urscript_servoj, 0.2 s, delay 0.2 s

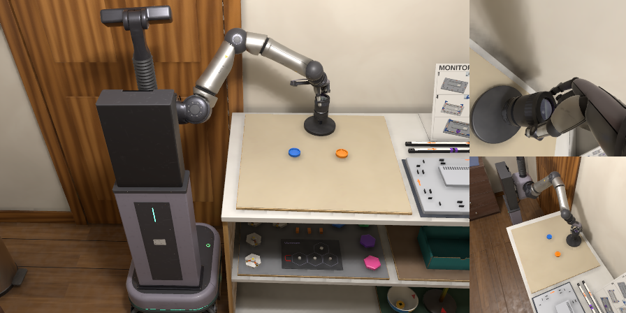R joints 145 25 -85 91 79 -57 -107, 253 -633 148, -7 -19 -98, 94 -34 0, 44, tips 12 1 105, 12 79 105, 5 38 54, -9 35 49. Torso joints 635. Base. Camera -1313 -383 1174, 76 5 -64, 4 -100 -3
servoj([2.5288, 0.4394, -1.4885, 1.5927, 1.3869, -0.9958, -1.8692])
rq_move(115)
set_thumb([0.012, 0.001, 0.105])
set_index([0.012, 0.079, 0.105])
set_middle([0.005, 0.038, 0.054])
set_ring([-0.009, 0.035, 0.049])
set_torso([0.635])
set_base([0.000, 0.000, 0.0000])

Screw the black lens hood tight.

servoj([2.6017, 0.8493, -1.4304, 0.9265, 1.0316, -1.6168, -2.0773])
rq_move(109)
set_thumb([0.012, -0.001, 0.105])
set_middle([0.005, 0.037, 0.061])
set_ring([-0.009, 0.034, 0.055])
set_base([0.000, 0.000, 0.0001])
